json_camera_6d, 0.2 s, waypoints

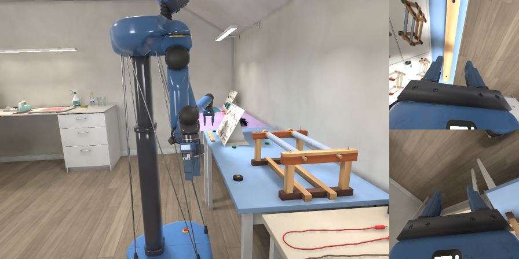R -6 169 924, 7 100 1, 39 -4 92, 60. L 119 -45 2100, 0 97 25, -100 1 -2, 55. Base. Camera 1371, -3 -97 -23
{"right": {"position": [-0.006, 0.169, 0.924], "rotation": [-0.919, 0.058, 0.390, 0.389, -0.040, 0.921], "gripper": 0.060}, "left": {"position": [0.119, -0.045, 2.100], "rotation": [0.018, 0.246, -0.969, -1.000, 0.009, -0.016], "gripper": 0.055}, "base": [0.000, 0.000, 0.000]}

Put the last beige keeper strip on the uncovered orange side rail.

{"right": {"position": [-0.006, 0.169, 0.924], "rotation": [-0.919, 0.059, 0.390, 0.389, -0.040, 0.921], "gripper": 0.060}, "left": {"position": [0.133, -0.040, 2.103], "rotation": [0.061, 0.234, -0.970, -0.998, 0.038, -0.053], "gripper": 0.055}, "base": [0.000, 0.000, 0.000]}
